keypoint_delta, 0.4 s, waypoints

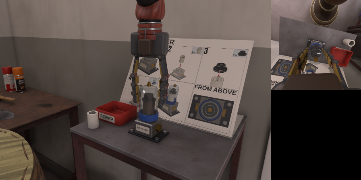R 38 192 562, 0 100 1, -94 0 35, 62. Camera 305, 0 29 96, 100 0 0

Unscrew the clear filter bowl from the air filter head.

R500500500483499511518500489
